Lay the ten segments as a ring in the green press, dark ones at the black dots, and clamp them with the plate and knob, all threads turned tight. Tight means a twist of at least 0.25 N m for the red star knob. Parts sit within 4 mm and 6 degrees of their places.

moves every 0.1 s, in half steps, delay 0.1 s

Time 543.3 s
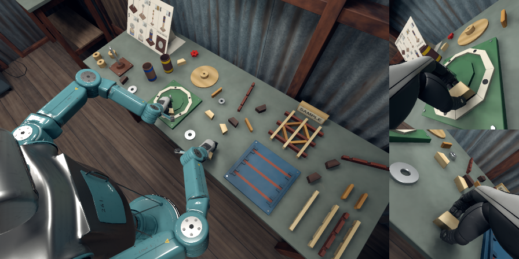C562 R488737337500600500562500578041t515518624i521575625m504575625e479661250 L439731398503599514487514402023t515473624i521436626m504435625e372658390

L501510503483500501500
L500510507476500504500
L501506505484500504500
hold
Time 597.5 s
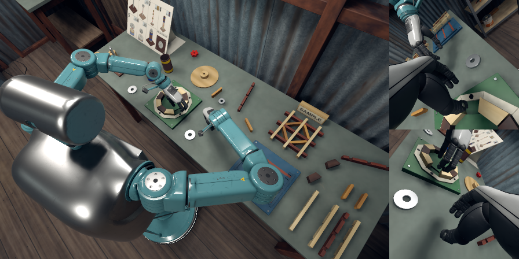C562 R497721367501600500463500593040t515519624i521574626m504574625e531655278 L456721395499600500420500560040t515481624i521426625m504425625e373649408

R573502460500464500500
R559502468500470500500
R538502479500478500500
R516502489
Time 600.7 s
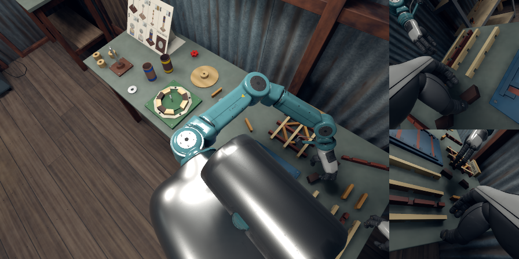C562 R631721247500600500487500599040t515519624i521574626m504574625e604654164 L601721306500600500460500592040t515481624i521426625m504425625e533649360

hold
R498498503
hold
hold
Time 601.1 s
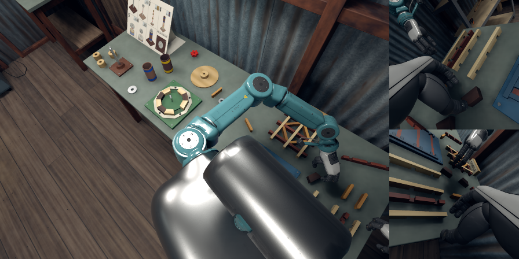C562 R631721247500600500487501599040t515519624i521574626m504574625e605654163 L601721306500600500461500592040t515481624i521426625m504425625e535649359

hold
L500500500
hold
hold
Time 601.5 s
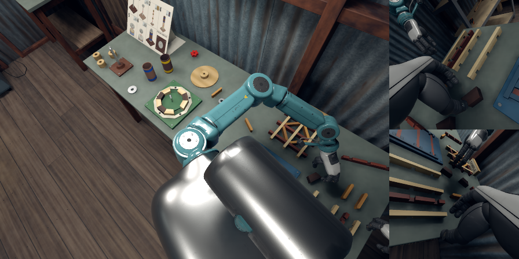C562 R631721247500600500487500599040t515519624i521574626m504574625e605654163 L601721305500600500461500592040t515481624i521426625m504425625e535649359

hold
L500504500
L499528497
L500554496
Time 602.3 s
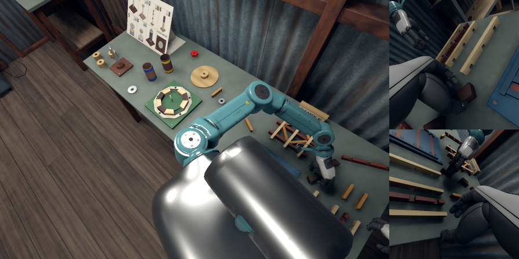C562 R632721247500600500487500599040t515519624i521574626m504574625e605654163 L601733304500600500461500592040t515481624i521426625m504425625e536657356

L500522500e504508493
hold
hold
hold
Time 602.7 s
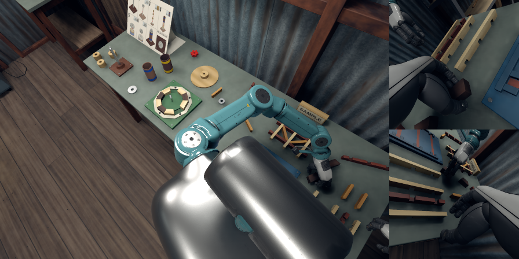C562 R632721247500600500487500599040t515519624i521574626m504574625e605654163 L601738304500600500461500592040t515481624i521426625m504425625e536660355

Lt500495500i500504500m501505500
hold
Li500504500m500505500
Lt500496500i500504500m500505500
Li500504500m500505500
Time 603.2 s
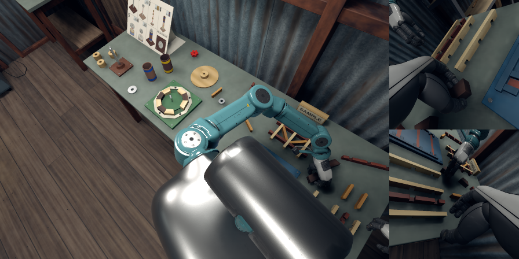C562 R632721246500600500487500599040t515519624i521574626m504574625e605654163 L601737304500600500461500592032t515477624i521430625m504430625e536660355

Lt500496500i500504500m500505500
Lt500496500i500504500m500505500
Lt500501500i500504500m500500499
Lt500496499i500501500m500502499
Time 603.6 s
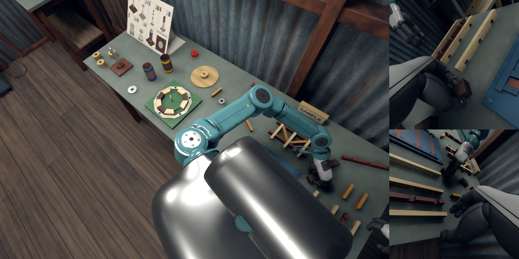C562 R632721246500600500487500599040t515519624i521574626m504574625e605654163 L601737304500600500461500592025t515475625i521434625m504435626e536660355

Lt501488497i500505498m500504498
Lt502481495i500508497m500506498
Lt501481495i500510497m500506498
R500500516 L500484500m500507498
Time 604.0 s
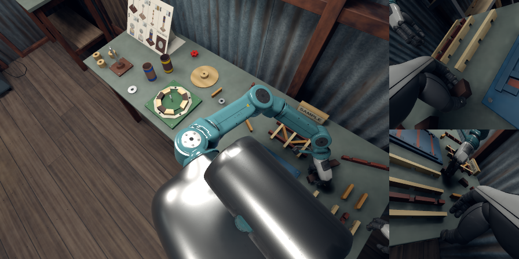C562 R632721247500600500487500599040t515519624i521574626m504574625e605654163 L601737304500600500461500592023t516473624i521435625m504435625e536660355

R496498545500498500500 L500454500i499511497
R493496573500494500500 L495430511500496500500
R491498595500494500500 L482418529500488500500
R490498606500494500500 L468428553497478501500e452436555
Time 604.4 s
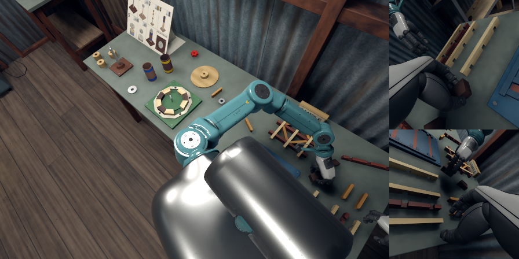C562 R631721255500600500485500599040t515519624i521574626m504574625e608656169 L601729305500600500460500592023t515473624i521435625m504435625e535654358

R489498610501492498500 L453454577497470501500e431444564
R489498610501492498500 L442478591497464501500e414460565
R490500609500494500500 L440492595497462501500e409472557
R490502609500494500500 L440498595498462503500e411476547
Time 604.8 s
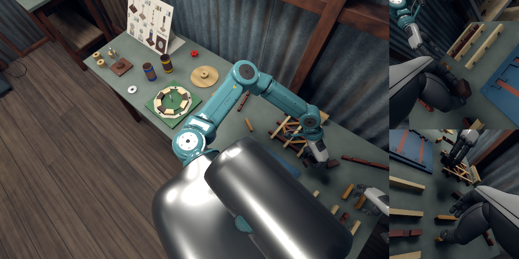C562 R629720278500600500480500598040t515519624i521574626m504574625e615659189 L592718320500600499442501581023t515473624i520435625m504435625e521643371

R490504609501494498500 L440500595498462503500e414480537
R490506609503492499500 L440500592499462502500
R489512608503492499500 L437500588499462502500
R489518596501494498500e477510603 L434500586498462503500e398508522
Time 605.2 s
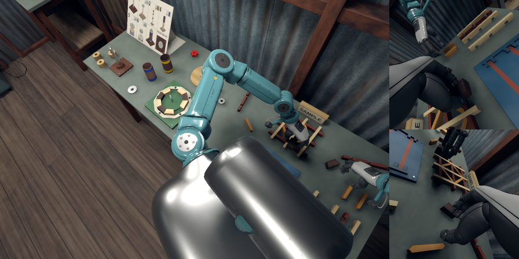C562 R627721302500600500475500597040t515519624i521574626m504574625e615661212 L579718340500600497421502561023t515473624i520435625m504435625e501638379

R492518579501496498500e474506589 L431500582498462503500e390522515
R497512552 L426502579499460502500
R498508522 L424500576499462502500
L424500571499462502500
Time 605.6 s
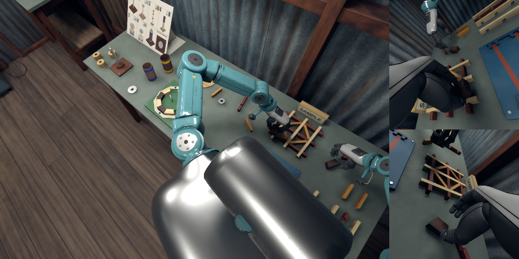C562 R624725319500600500472500596040t515519624i521574626m504574625e610663231 L564718358500600495407501536023t515473624i520435625m504435625e478641383

L424500568498462503500
L421500569498462503500
L418500570498462503500
L419500568500462504500
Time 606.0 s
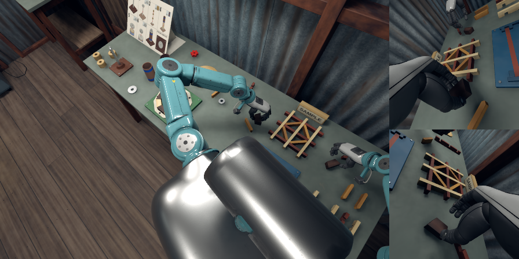C562 R625725319500600500472500596040t515519624i521574626m504574625e610663231 L547718373500600494400500508023t515473624i520435625m504435625e457643379

L419500568500462504500
L419500568500462504500
L418502570498462503500
L419502568498462503500
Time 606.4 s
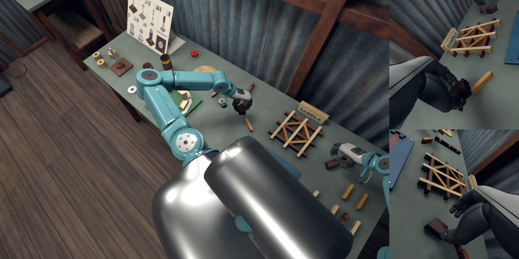C562 R625725319500600500472500596040t515519624i521574626m504574625e610663231 L529718387499600493402498480023t515473624i520435625m504435625e440646371

L417500564500460504500e451512461
L414500560500462504500e456512461
L411500558500462504500e460510462
L408500556500462504500e463510461
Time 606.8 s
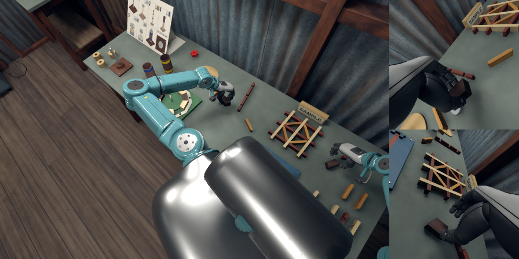C562 R625725319500600500472500596040t515519624i521574626m504574625e610663231 L509718402499600491414495450023t515473624i520435625m504435625e427649360

L405500552500462504500
L403500549498462503500
R500500500 L400500545497460505500t500483495
L397502543499462506500
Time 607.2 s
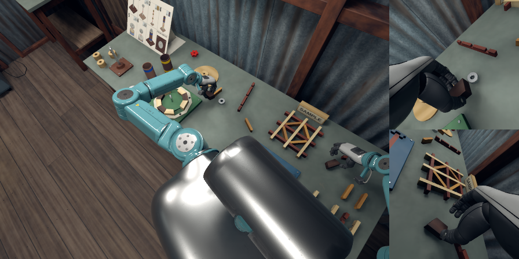C562 R625725319500600500472500596040t515519624i521574626m504574625e609663231 L488718413499599489432492428023t515473624i520435625m504435625e420650353

L397500543499462506500e480504471
L397502543499462506500
L400504545500462504500
L404510547500462507500
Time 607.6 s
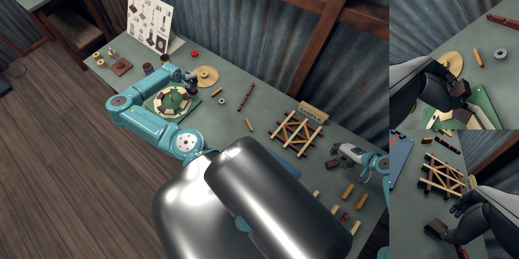C562 R624725319500600500472500596040t515519624i521574626m504574625e610664231 L469718421499599488452489413023t515473624i520435625m504435625e417650349

L405518552500462507500e505502510
Re502502501 L420524552499466506500e515508518
L439526547500472504500
L460520534501480503500
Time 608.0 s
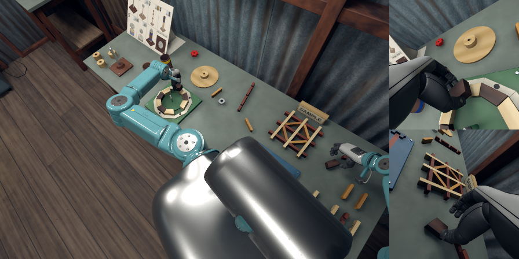C562 R624725319500600500472500596040t515519624i521574626m504574625e610664231 L449722431499599486478486403023t515473624i520435625m504435625e418651350

L483508516
hold
L500500500
L500500500
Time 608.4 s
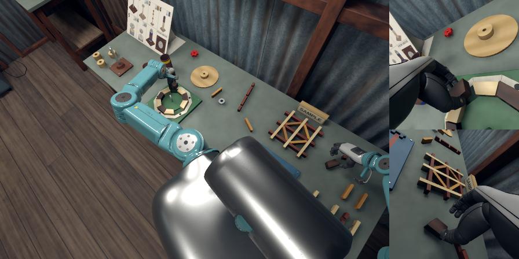C562 R625725319500600500472500596040t515519624i521574626m504574625e610664231 L444724436499599486487486402023t515473624i520435625m504435625e420651353

R500516500 L503502502501502503500
R500546500 L509504505501504505500
R500562500 L510510503502504504500
R500556500 L506516501
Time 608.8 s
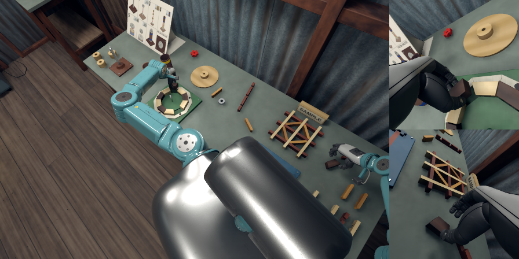C562 R625729319500600500472500596040t515519624i521574626m504574625e609666232 L444725436497599487485486402023t515473624i520435625m504435625e421651354

R498536499 L502520497500502500500
R498516499498502499500 L499520495
R500504500 L498518492
R500500500500500500500 L499516495
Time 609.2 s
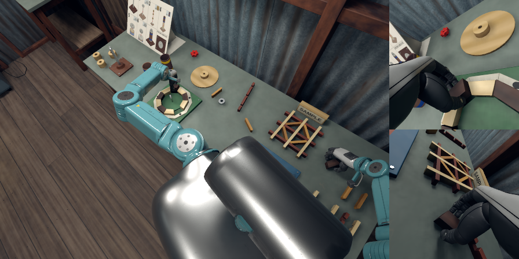C562 R624738319500600500472500596040t515519624i521574626m504574625e606671234 L445729436496599487484487402023t515473624i520435625m504435625e422651354

L498514499502500501500
L501510503505500499500
L500510500513500498500
L497510493520500498500
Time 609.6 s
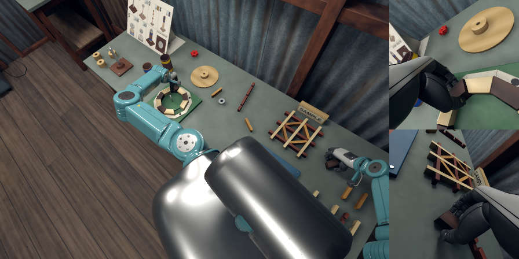C562 R624738319500600500472500596040t515519624i521574626m504574625e606671234 L445732436496599490484490402023t515473624i520435625m504435625e421652353

L500508493521500496500
hold
hold
hold
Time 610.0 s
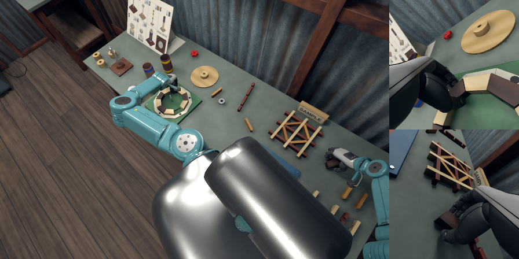C562 R624738319500600500472500596040t515519624i521574626m504574625e606671234 L445733435498600501484501401023t514473624i520435625m504435625e419653350

L500502500
hold
R499498502
hold
R499500502
hold
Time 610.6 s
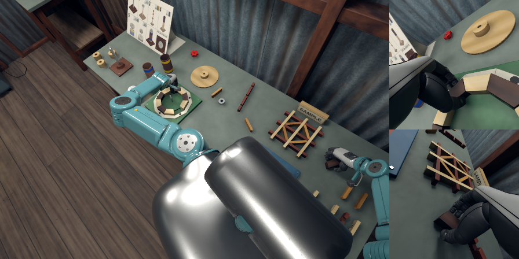C562 R624737319500600500472500596040t515519624i521574626m504574625e606670234 L445733435498600501484501401023t514473624i520435625m504435625e419653350

hold
Rt500504500i500494499m500495500 Lt501491498i500505499m500504499
Lt501500500i500501500m500501500
Rt500504500i500494500 Lt500501500i500499500m500499500
Rt500504500i500496500m500495500 Lt500501500i500498500m500498500
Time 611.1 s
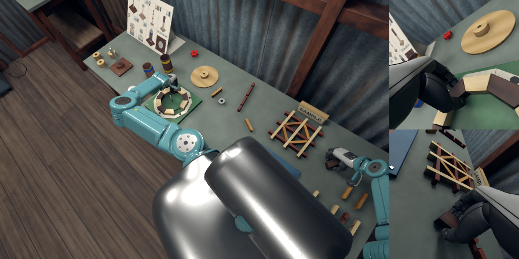C562 R624737319500600500472500596032t515522624i521569625m504570625e606671234 L445733435498600501484501401025t515474624i520435625m503435626e419653350

Rt500504500i500496500 Lt500502500i500498500m500497500
Rt500504500i500495500m500495500 Lt500503500i500497500m500497500
Rt500501500m500495500 Lt500508500i500493500m500492500
Ri500499500m499500500 Lt500508500i500492500
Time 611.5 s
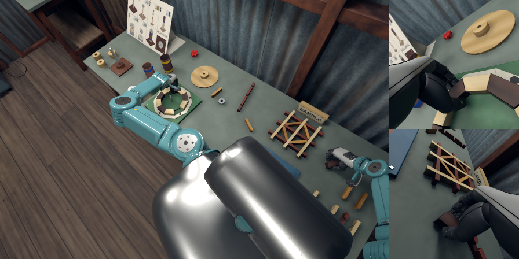C562 R624737319500600500472500596025t515525625i521565626m504566625e606671234 L445733435498600501484501401029t514476624i520432625m503431626e419653350

Rt500508498i500497499m500499499 Lt501508500i501492500m501495500
Rt501516496i500493497m500497498 Lm501497499
Rt502520495i500489497m500495498 Li501496500
Rt502518495i499489497 Li500498500m500499500
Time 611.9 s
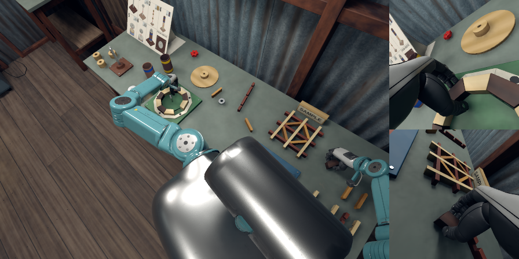C562 R624737319500600500472500596023t515527624i521565625m504565625e606671234 L445733435498600501484501401045t515484624i521423625m504425625e419653350

R500484500i499488497m500493498 L500484500t500499500
R500456500i499488496e514470488 L503456499t501491500i500505500m500502500e489494484
R497430489t501517495 L522440490500502500500t501484498i500510499m500505499
R491418469502498501500 L557446476500504500500t501481496i499512498m500506498
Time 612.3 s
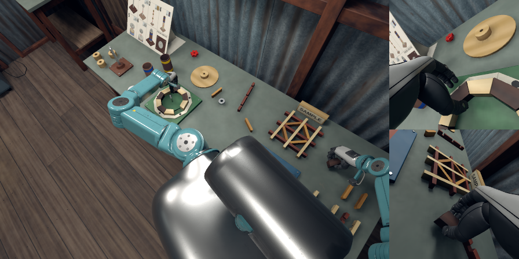C562 R624731319500600500472500596023t516527624i521565625m504565625e608668233 L445727435498600501484501401039t516479624i521424625m504425625e418652349

R483430443503494502500 L585464465500506500500t499503500i499500500m500500501
R476454420505492503500 L599482460500508500500t499511502i500495501m500497501
R470476402504492505500 L602492459498508499500e509508512
R467492396504490505500 L603498457498508499500e515510521
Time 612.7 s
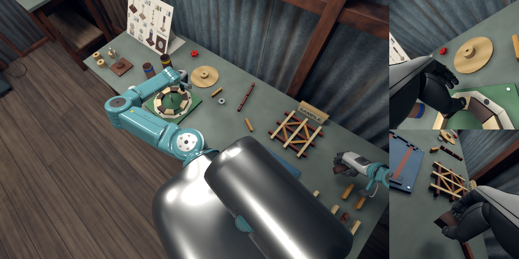C562 R620718306500600503469497595023t515527624i521564625m504565625e614661217 L464721427498600501479501402036t515477624i521427625m504426625e417650347

R468500394505490503500 L602500459500510500500e519510526
R468502394505490503500 L605500458500510500500
R468502394504490505500e483496396 L605500458498508499500
R470504395504490505500e477490399 L602500459498508499500
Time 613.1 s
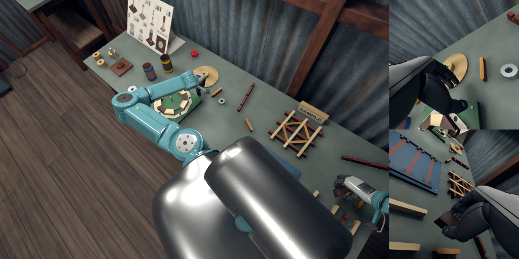C562 R613718283498600507462493592023t515527624i521564625m504565625e615661192 L486720418498600501473500404040t515481624i521426625m504426625e421652353

R470508395505490503500 L602500459498508499500
R468510394507490504500 L600500458498508499500
R471512405505490503500 L603500457501508498500
R477514423503492502500 L602500459501510498500
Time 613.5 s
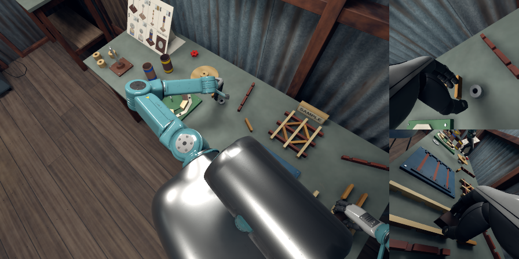C562 R607719261495599511456488589023t515527624i521564625m504565625e608659171 L508720410498600501467500405040t515481624i521426625m504426625e431650364

R486512450 L602502459498510499500
R495506478501498503500 L602500459498508499500
L603500457498508499500
L603500457500508500500e603488534
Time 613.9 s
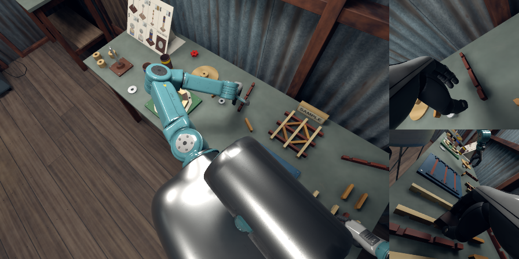C562 R604721252493599512454486587023t515527624i521564625m504565625e603658161 L532720400499600500461500408040t515481624i521426625m504426625e455644378

L603500457500508500500
L603500457498508499500
L602498459498508499500
L600500458500508500500
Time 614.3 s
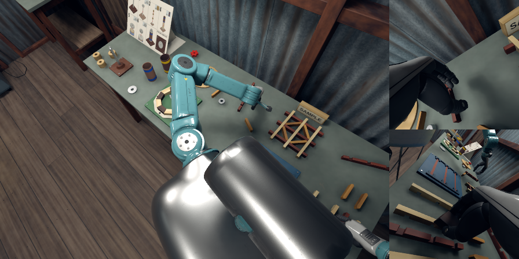C562 R604721252493599512454486588023t515527624i521564625m504565625e603658161 L554720391499600500455499411040t515481624i521426625m504426625e478643383

L602500459501510498500
L602500459501510498500e602498487
L602500459500508500500e601496479
L602498459500508500500e595500474
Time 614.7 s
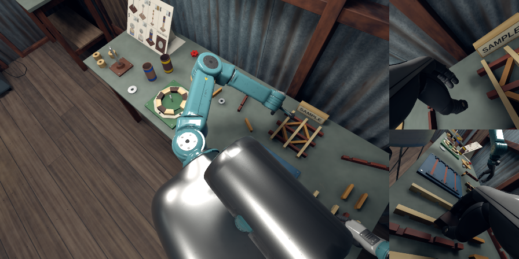C562 R604721252493599512454486588023t515527624i521564625m504565625e603658161 L574721383499600500450500413040t515481624i521426625m504426625e494643381

L602498459498508499500e590506468
L602498459499508497500e587508461
L600500458501508498500e584510455
L601496456501510498500e583512447
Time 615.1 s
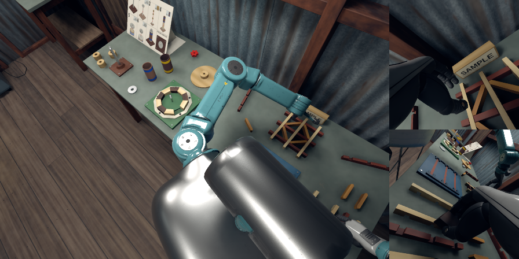C562 R604721253493599512454486588023t515527624i521564625m504565625e603658161 L596720374499600500445499416040t515481624i521426625m504426625e515644374

L602492459501510498500e580512441
L602486459501508498500e578508433
L590484463500506500500
L574482470500506500500
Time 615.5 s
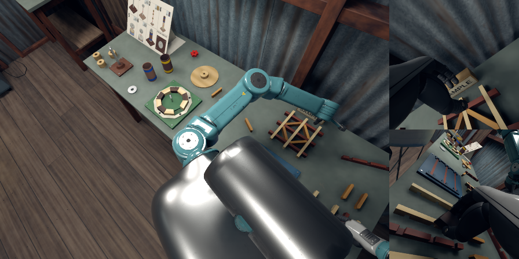C562 R604721252493599512454486588023t515527624i521564625m504565625e603658161 L617718365499600500440500420040t515481624i521426625m504426625e532646362

L549484481499504497500
L521492492
hold
hold
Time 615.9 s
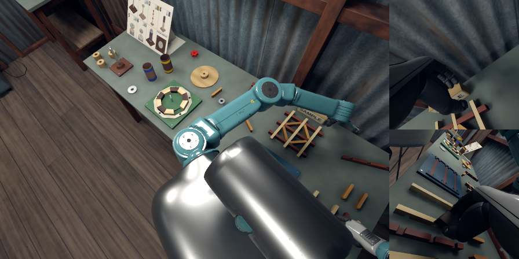C562 R604721252493599512454486588023t515527624i521564625m504565625e603658161 L626716362500600499438499421040t515481624i521426625m504426625e540648353

Rt500517495
hold
hold
B499503500
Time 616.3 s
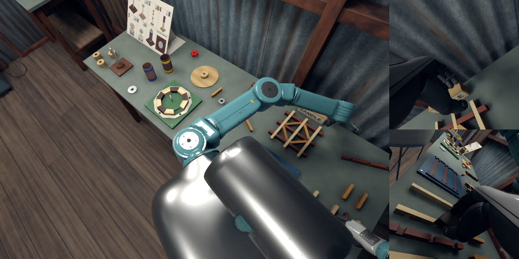C562 R604721252493599512454486588023t515527624i521564625m504565625e603658161 L626716362500600499438500421040t515481624i521426625m504426625e540648353

B498508500
B497513500
B495518500
B493523500
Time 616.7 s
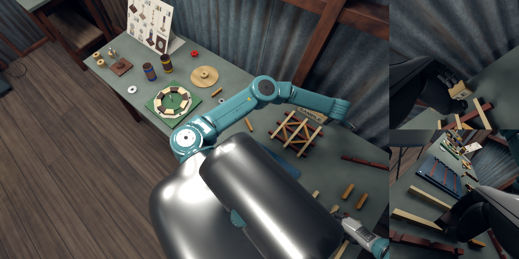C562 R600721256493599512454486588023t514527624i521564625m504565625e599658165 L622716365500600500438500421040t515481624i521426625m504426625e536648357

B492529500
B491534500
B490538500
B488542500
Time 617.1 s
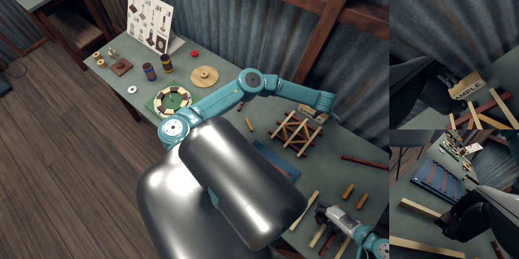C562 R591721265493599512454486588023t514527624i521564625m504565625e591658172 L613716374500600500438500421040t515481624i521426625m504426625e529648364

B487546500
B486550500
B485554500
B484557500
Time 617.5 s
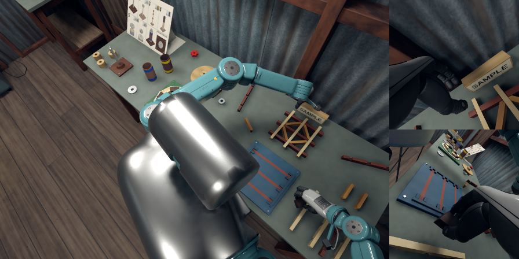C562 R575721280493599512454486588023t514527624i521564625m504565625e576658187 L597716389500600500438500421040t515481624i521426625m504426625e513648378

B484560500
B483563501
B482565501
B482566500
